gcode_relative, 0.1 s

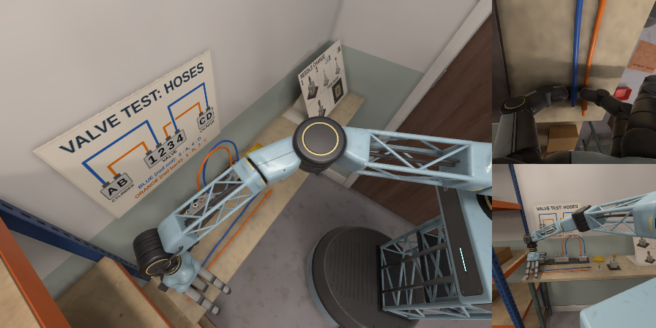R 817 350 7, -18 3 -98, -95 24 18, 19, tips 0 -22 157, 30 123 159, 0 20 160, -30 125 157. Camera 624 401 831, 16 -55 -82, -96 -30 1

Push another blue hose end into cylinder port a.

G4 P0
